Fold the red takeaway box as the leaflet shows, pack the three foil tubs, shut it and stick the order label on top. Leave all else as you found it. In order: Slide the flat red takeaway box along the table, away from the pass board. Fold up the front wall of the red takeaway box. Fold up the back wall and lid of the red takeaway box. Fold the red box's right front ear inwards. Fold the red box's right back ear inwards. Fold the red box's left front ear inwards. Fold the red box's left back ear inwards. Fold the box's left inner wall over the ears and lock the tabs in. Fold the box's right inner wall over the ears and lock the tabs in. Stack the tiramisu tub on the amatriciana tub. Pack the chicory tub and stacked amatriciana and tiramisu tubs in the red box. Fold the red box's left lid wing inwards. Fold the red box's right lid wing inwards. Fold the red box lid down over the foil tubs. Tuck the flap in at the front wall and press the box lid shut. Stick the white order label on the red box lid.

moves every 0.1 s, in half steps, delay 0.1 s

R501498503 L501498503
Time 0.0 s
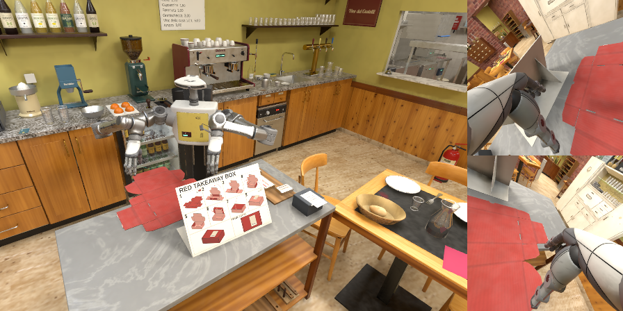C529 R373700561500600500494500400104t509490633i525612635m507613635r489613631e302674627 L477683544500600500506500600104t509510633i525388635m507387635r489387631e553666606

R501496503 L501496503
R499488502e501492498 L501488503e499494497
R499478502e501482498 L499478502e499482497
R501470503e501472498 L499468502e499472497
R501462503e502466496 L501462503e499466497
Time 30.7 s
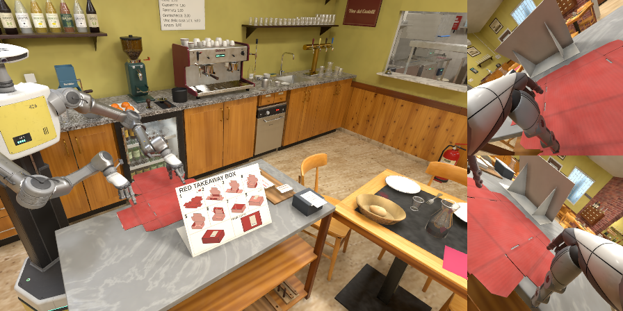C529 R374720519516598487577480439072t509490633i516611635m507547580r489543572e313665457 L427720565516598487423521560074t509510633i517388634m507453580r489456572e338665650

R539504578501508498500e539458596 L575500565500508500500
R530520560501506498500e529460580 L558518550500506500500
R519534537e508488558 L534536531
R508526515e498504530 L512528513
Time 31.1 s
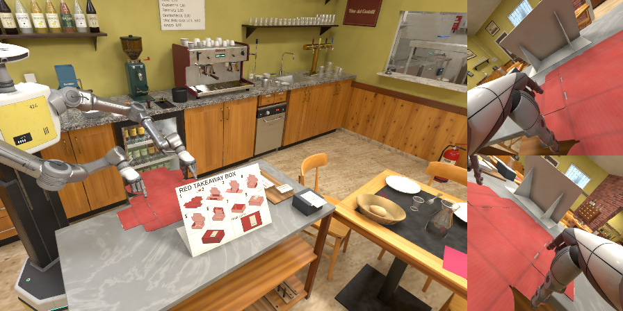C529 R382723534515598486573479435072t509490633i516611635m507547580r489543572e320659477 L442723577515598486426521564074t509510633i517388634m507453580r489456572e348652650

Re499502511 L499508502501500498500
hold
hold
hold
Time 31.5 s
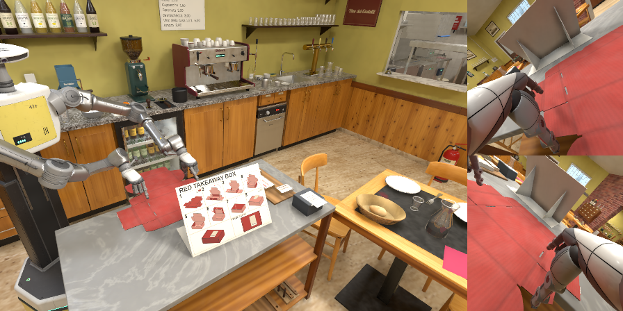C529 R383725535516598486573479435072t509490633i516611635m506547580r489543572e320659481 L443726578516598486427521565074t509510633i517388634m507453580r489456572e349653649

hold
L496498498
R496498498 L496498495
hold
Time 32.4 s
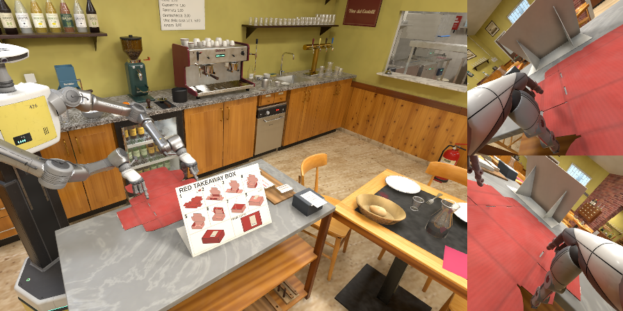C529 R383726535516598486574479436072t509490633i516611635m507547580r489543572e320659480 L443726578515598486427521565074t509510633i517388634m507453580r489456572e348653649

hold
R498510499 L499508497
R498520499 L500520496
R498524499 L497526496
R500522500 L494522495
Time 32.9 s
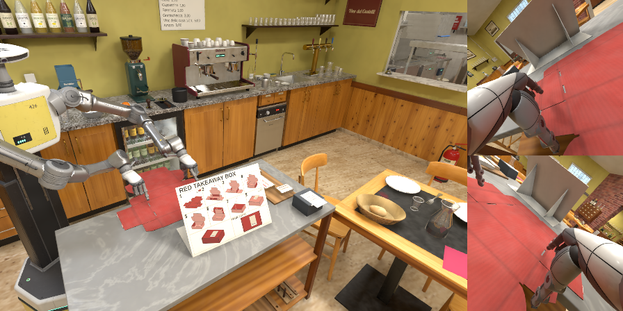C529 R383729535515598486574479435072t509490633i516611635m507547580r489543572e319660481 L443729577515598486427521565074t509510633i517388634m507453580r489456572e349654648

R504514502 L489512490
R504502500 L486502488
R502498492 L480496481
R495496484 L474496476
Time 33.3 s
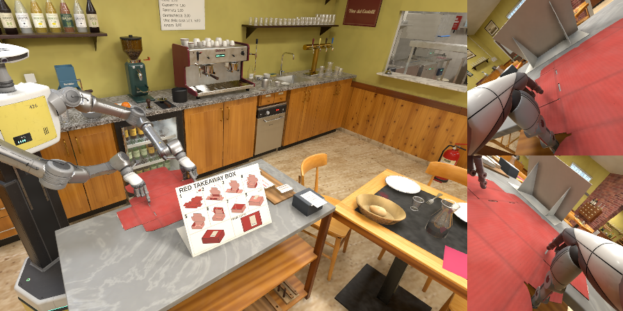C529 R384731535515598486574479436072t509490633i516611635m507547580r489543572e318662483 L441732576515598486427521565074t509510633i517388634m507453580r489456572e347658647

R485498472500498500500 L467498472500498500500
R477498461e500498455 L464498470500496500500
R470494453500496500500e500496442 L456498467500496500500
R465490446500494500500e497494431 L451496464500496500500
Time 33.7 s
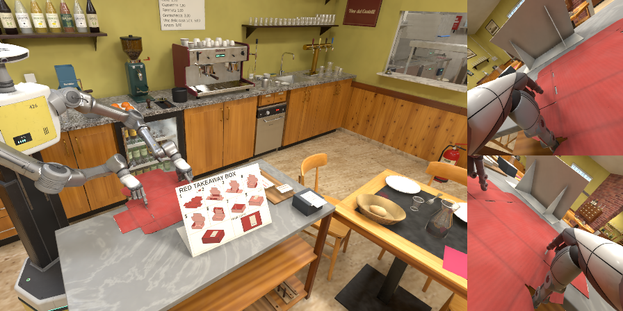C529 R381731529516598486574479436072t509490633i516611635m507547580r489543572e318662476 L435731570516598486425521563074t509510633i517388634m507453580r489456572e343663647

R463486441500494500500e493494427 L447498459500494500500
R460484437500496500500e491492426 L444498456500494500500
R460488437500496500500e488492427 L442498455500494500500
R460492437499494502500e484490429 L444498456500494500500
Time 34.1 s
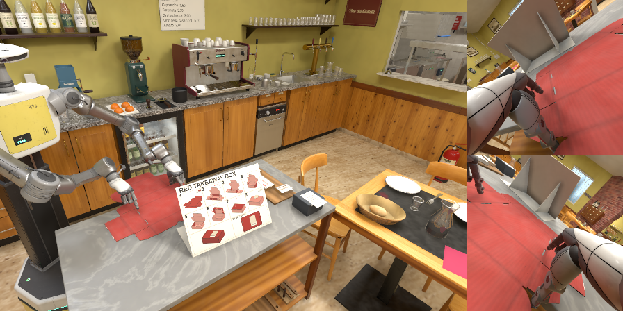C529 R373728517517598487577479440072t509490633i516611635m507547580r489543572e316660460 L423731561516598487423520560074t509510633i517388634m507453580r489456572e336672645

R463496436499494502500e482490430 L444498456500494500500
R461498435500494500500e479490431 L442498455500494500500
R461502435500494500500e476490434 L443498453501494498500
R464502439e474488437 L444498456500494500500
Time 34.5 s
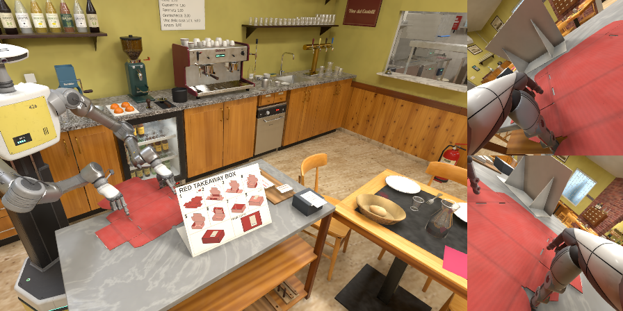C529 R365728503518598488580479444072t509490633i516611635m507547580r489543572e312658444 L412731552517598488420521556074t509510633i517388634m507453580r489456572e328682641

R469502446499496502500e477490448 L451498459500496500500
R474502458e481490459 L460500468500496500500
R486502475500498500500 L478500482
hold
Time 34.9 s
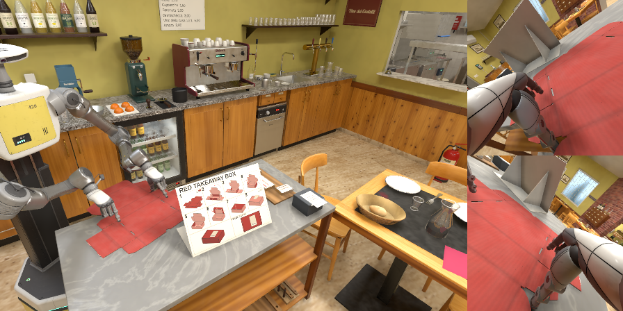C529 R359728493517598489581480446072t509490633i516611635m506547580r489543572e307656433 L402731545517598488418521554074t509510633i517388634m507453580r489456572e322689636

hold
hold
hold
hold
hold
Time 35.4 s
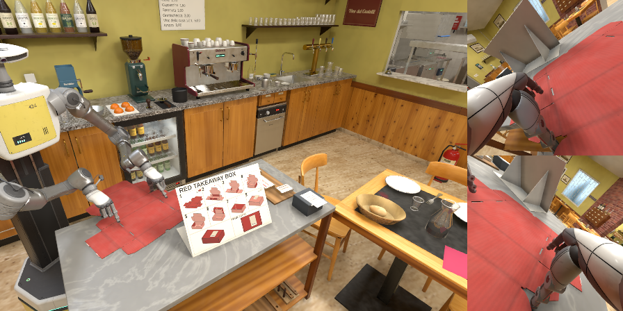C529 R359728493517598489582480446072t509490633i516611635m507547580r489543572e306656432 L402731545517598488418521554074t509510633i517388634m507453580r489456572e321689636

L498496499
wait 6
R490500488500496500500 L487498491500498500500
R480500474500494500500 L473498482500494500500
R469498455500494500500 L456498467500492500500
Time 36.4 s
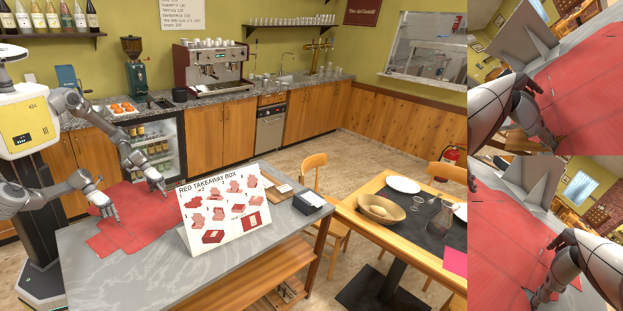C529 R358728492517598489582480447072t509490633i516611635m507547580r489543572e306656431 L402731544517598488418521553074t509510633i517388634m507453580r489456572e321690635

R464498439500494500500e470478444 L445496454500494500500
R459500430500494500500e465472437 L438496446500494500500
R461498426500494500500e457470435 L437498443501494498500
R461498426500494500500e451470437 L435498442500494500500
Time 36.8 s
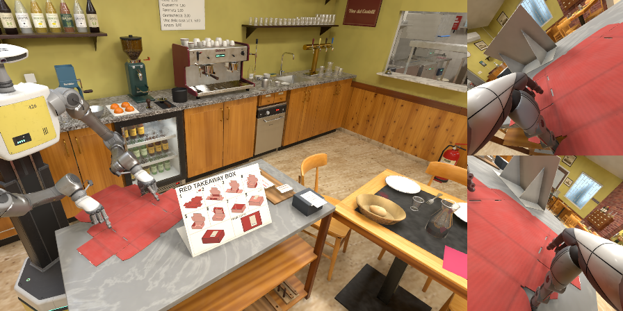C529 R351728480518598490585479451072t509490633i516611635m507547580r489543572e299652419 L391731535518598489415521549074t509510633i517388634m507453580r489456572e314697628

R459500425500494500500e449466438 L433498441500494500500
R459500425500494500500e445466441 L434498440500494500500
R462498429500494500500e445466445 L438498441500494500500
R470500440500496500500e453470456 L449500451
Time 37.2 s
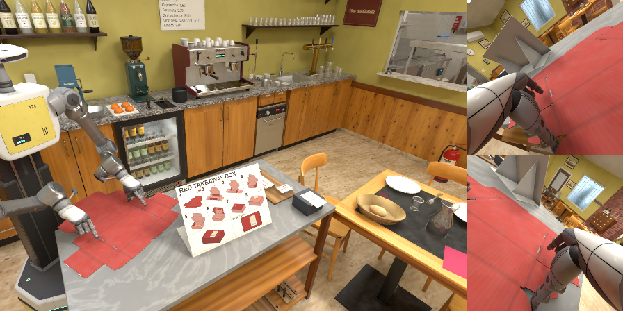C529 R343728465519598490587479455072t509490633i516611635m507547580r489543572e288645406 L377731523519598490413521545074t509510633i517388634m507453580r489456572e306703616

R478498455500496500500e465476471 L463500467500496500500
R489496474 L482496495
R499492488 L495494518
R502492496 L501496521
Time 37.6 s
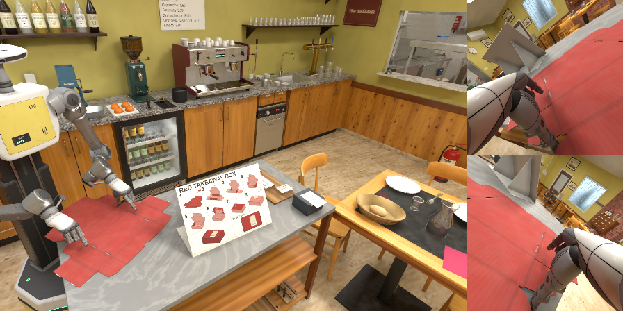C529 R338728454519598491588479457072t509490633i516611635m507547580r489543572e279640399 L369731516519598491412521542074t509510633i517388634m507453580r489456572e300706610

hold
hold
hold
hold
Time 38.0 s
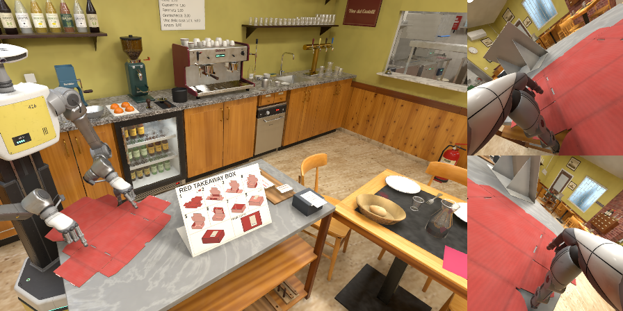C529 R338727454519598491588479457072t509490633i516611635m507547580r489543572e279639399 L369730519519598490412521543074t509510633i517388634m507453580r489456572e300706612

L499498502
R500500504 L500498504
L500500504
R499498502
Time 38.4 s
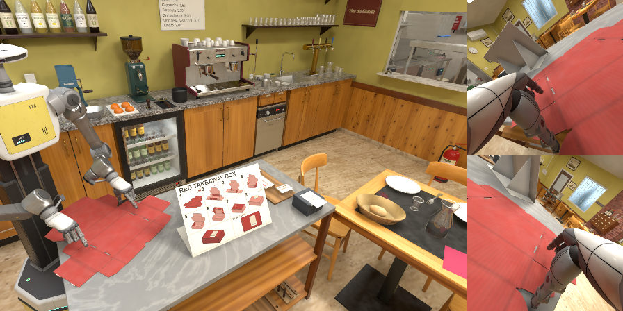C529 R338728454519598491588479457072t509490633i516611635m507547580r489543572e279639399 L370730519519598491412521543074t509510633i517388634m507453580r489456572e300706612

hold
hold
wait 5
R492470512501492503500t501504501i500498501 L504478497502500501500t501496501i500507501
R485446524502484505500t501508501i500494501e503452486 L508460493501502503500t501492501i499510501
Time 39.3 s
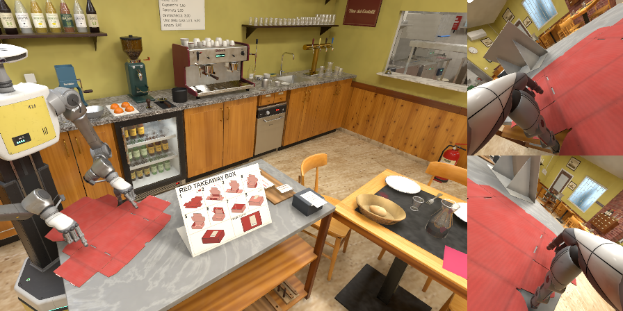C529 R338728454519598491588479457072t509490633i516611635m507547580r489543572e279639399 L370730519519598491412521543074t509510633i517388634m507453580r489456572e300706612

R479456532502474510500t502510500i500491500 L509452491501502503500t502490501i500512501
R473482540503468513500t502510500i500490500 L512454490503500504500t502490500i500511500
R471496544505466512500t500502500i500497500 L520466483504500506500t502491500i500511497
R469498543505466512500t500515501i500484501m500500497r500500497e505476498 L530482473504502509500t502491497i500510493
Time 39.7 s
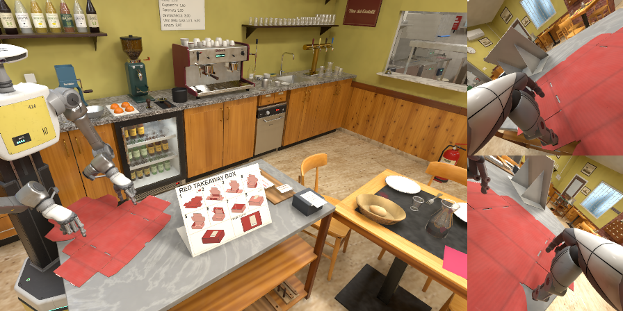C529 R334720460514599495595486473056t511501634i517600636m507547580r489543572e279631397 L372722517517598492412519543056t510499634i517402635m507453580r489456572e306706608

R471498544504464513500t501502500i500498500m500501500r500500499 L537494467504502509500t502490493i500510490
R473498544504464513500t500507500i500495500m500500499 L540496466504502509500t502490490i500509491e556486457
R472498546504466513500t500519498i501483498m500500498r500501498 L540498466504502509500t503490491i500504495e556484457
R470498545504466513500t500498499i500503499m500500501r500500501 L540498466506502510500t501496495i500503498
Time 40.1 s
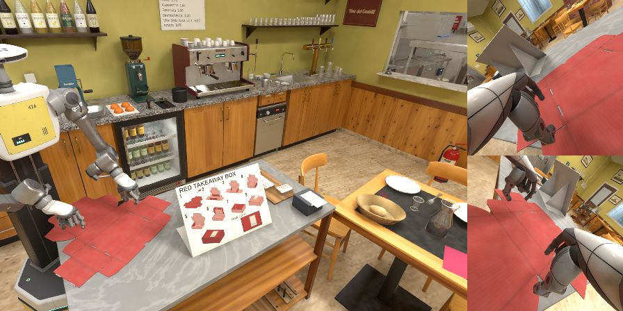C529 R328720470505600501600495498046t512508634i516594636m506547579r489543570e281626396 L379720510510599495411511545035t513486628i517417625m507453580r489456572e316704599

R470498545504464513500 L540498466506502510500t500498498
R471498544504464513500t498487500 L538498465504502509500
R470498545504466513500e532474516 L538500465504502509500t500498499
R472498546504466513500e536472518 L540498466504502509500t500500501
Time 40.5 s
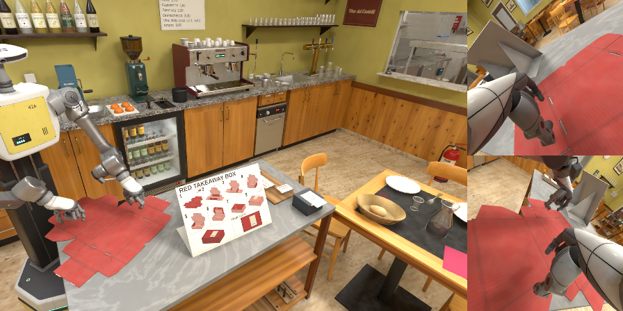C529 R322720479495600504597504524048t512507634i516596635m506547580r489543571e285622398 L387720503502600500412502547030t514482623i517419623m507453580r489456572e327700589

R472498546504466513500e538472522 L540498466503500511500t500496501i501505499m500500499r500500499
R472498546504466513500e539476524 L540500466503500511500t500499500i500501500m499500500r500501500
R472498546504466513500e544476532 L540500466504502509500t500499499i500501500r500501500
R472498546504466513500e547474535 L538498465504502509500t500500499i499497501r500500501
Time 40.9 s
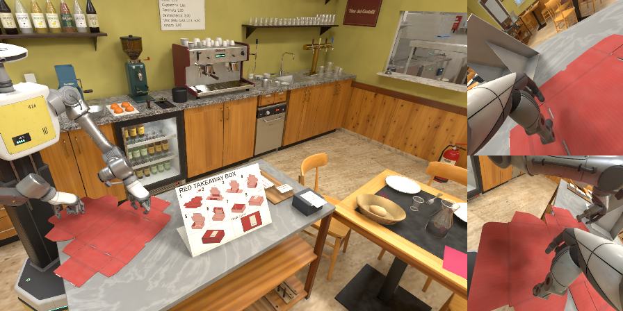C529 R315720489485599504587512548050t511505634i516596635m506547580r489543571e293617403 L396721495494600503412493547026t515479623i517422623m507453580r489457571e335695579

R472498546504464513500 L538496465504502509500r500499500e550458463
R472500546504464513500 L540498466504502509500i500499500m501500500e558450469
R472498546504466513500 L541500469504502509500e550452463
R472498546504466513500 L539502468504502509500e540454453
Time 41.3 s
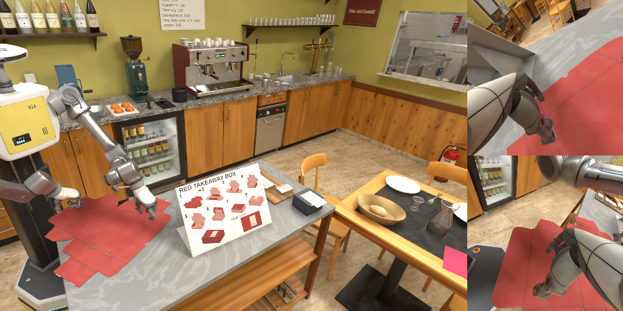C529 R309720499475597502570517569050t511505634i516597635m506547580r489543571e304612412 L404721487486599508414484548027t515479622i517420624m506453580r489456571e346686570

R470500545504466513500 L535502466504502509500e540450453
R471506544503468511500 L534504468504502509500e541442456
R478528534503476508500 L535506471504502509500e533444449
R486550522502484505500 L531508475504502509500e522450444
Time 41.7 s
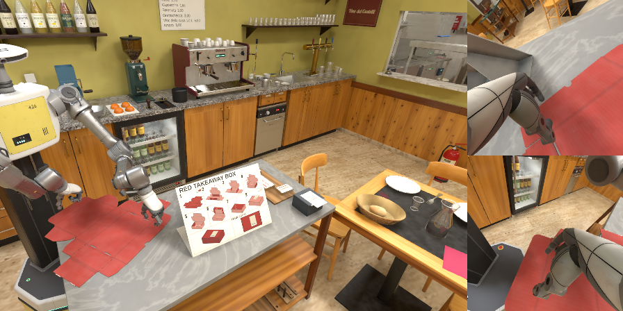C529 R303720508466594497549520585050t511505634i516597635m506547580r489543571e315609424 L412722480479597513416475549027t515479622i517420623m507453580r489456571e354676561

R493550510 L517518484504500509500
R496536503 L506524492504500509500
R497530501 L502528496504500509500
R499528502 L498526499505500507500
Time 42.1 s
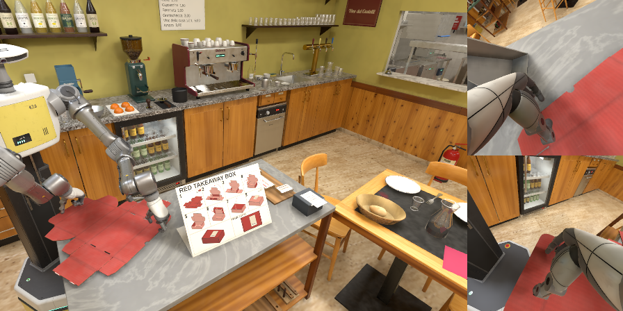C529 R301730511464593495542521588050t511505634i516597635m506547580r489543571e317618428 L416726476471594517419467548027t515479622i517420623m507453580r489456571e357668551

R499516502500500500500 L488516505
L477504511
L472500515500500500500
Ri499500501 L471498517
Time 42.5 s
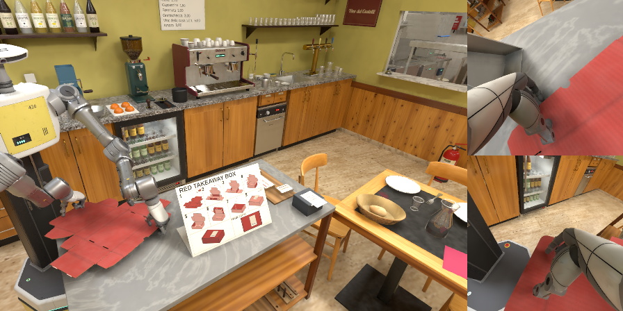C529 R301734511464593496542521588050t511505634i516597635m506547580r489543571e317622428 L414730476468593519420463547027t515479622i517420623m507453580r489456571e356668549

L472498515
R501496498 L473500513
R507474495 L481498506
R516452490 L492498503
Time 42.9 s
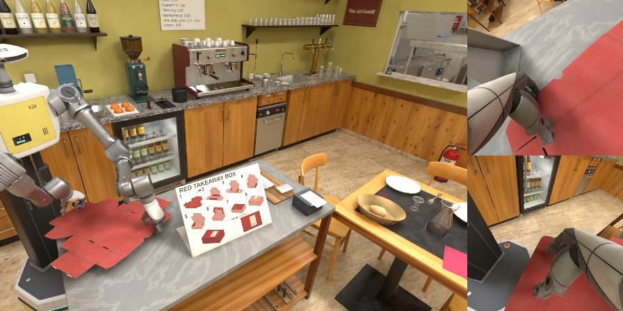C529 R302733511464593496542521588050t511505634i516596636m506547580r489543571e317621428 L409730479468593519420463547027t515479622i517420623m507453580r489456571e354673555

R538448479500500496500
R559460463503500490500i501500499
R576476449503498486500
R584488442503498486500
